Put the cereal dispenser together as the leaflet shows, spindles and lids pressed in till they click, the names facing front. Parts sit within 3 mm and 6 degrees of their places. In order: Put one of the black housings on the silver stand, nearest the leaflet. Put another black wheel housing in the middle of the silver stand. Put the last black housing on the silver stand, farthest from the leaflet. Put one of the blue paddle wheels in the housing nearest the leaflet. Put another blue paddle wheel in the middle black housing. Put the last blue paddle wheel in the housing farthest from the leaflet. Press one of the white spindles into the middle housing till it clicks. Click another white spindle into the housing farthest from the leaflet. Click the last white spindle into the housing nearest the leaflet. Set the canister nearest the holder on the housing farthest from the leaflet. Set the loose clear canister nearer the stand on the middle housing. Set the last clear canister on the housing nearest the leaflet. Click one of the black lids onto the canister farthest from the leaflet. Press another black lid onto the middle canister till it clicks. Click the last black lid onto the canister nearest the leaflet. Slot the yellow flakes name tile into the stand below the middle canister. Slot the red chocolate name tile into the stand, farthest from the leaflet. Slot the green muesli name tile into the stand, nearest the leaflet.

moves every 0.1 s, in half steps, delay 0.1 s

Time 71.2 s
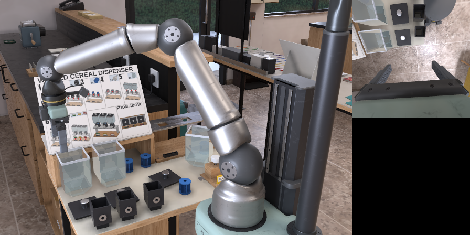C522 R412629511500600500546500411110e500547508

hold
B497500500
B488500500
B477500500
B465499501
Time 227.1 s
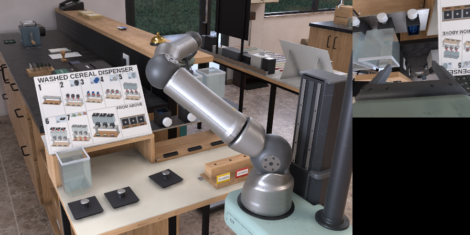C522 R493609634466569564411500453110e491572509

R429530430507498504500e473524413
R430538433507498504500e475530415
R430542433509500506500e478534416
R431544431509500506500e483538415
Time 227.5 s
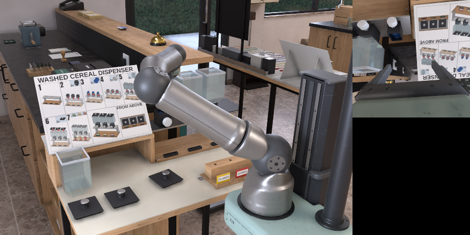C522 R477615619464563568412500453110e485577489

R430542433509500504500e486542418
R430542433509500504500e489544422
R431544431507500506500e492548421
R431544431507500506500e497550424
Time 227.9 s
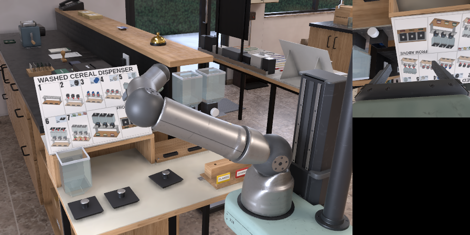C522 R462624604461557573412500453110e481586471

R428544432509500504500e503550427
R431544431509500504500e506552430
R431542431509500506500e509550435
R431542431509498506500e511552439
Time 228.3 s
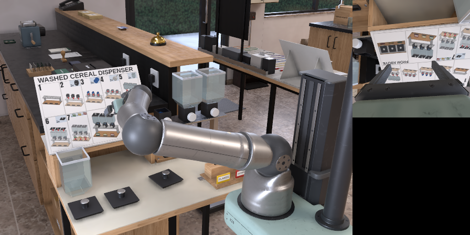C522 R446634589459551576412500453110e482597454

R430542433509498504500e513544446
R428544432509500504500e516536450
R431542431509500504500e517528459
R431542431507500504500e517512465
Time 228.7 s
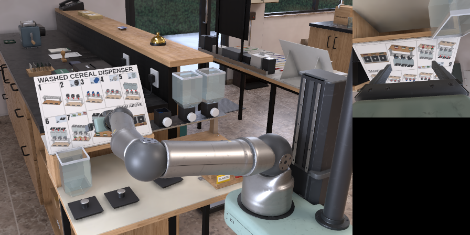C522 R431643574457544579412500453110e484607442

R430542433507500506500e514490480
R435538438509498506500e511466494
R444532444507498504500e505464505
R461524459504500503500e500480508
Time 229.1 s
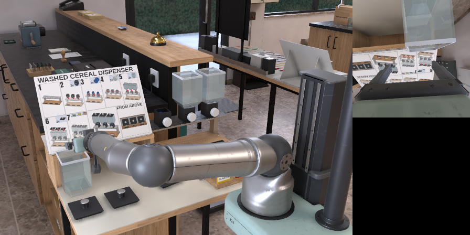C522 R416652559455536582412500452110e487605437

R473516474504500503500e499490506
R488508487e499496504
R496502497
hold
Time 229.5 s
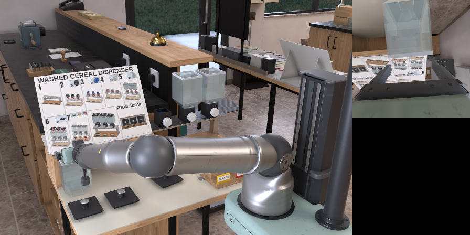C522 R409656553455534583412500453110e488601439

hold
hold
R497506505
R493514513
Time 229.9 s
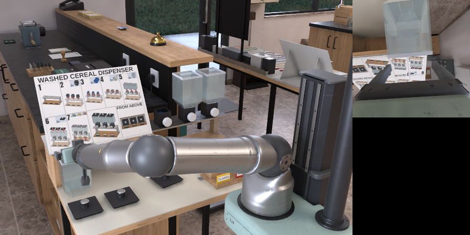C522 R409656553455534583412500452110e488601439

R489524522
R486530528498498500500
R484532527
R487528524
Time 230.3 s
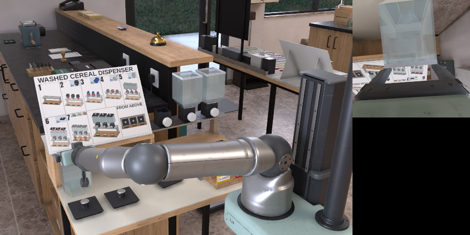C522 R407662558455535582412499452110e484607442

R489518514
R494510509
hold
hold
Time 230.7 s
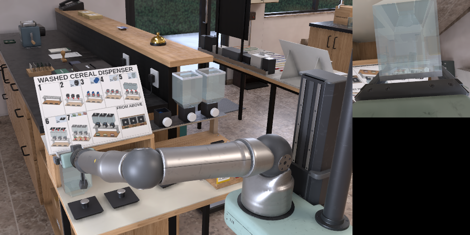C522 R405665561455535582412499452110e482612445

R500500500
R500500500500500500460
R500500500500500500460
R500500500500500500460
R500500500500500500490
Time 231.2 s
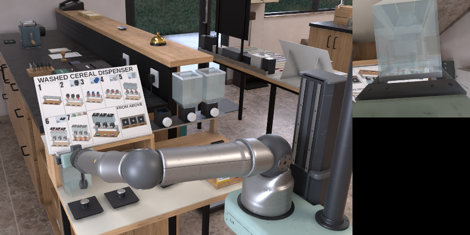C522 R405665561455535582412499452100e482613445

R500500500500500500490
R500500500500500500490
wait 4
R500492500
R502484498
R510472490
R519464477
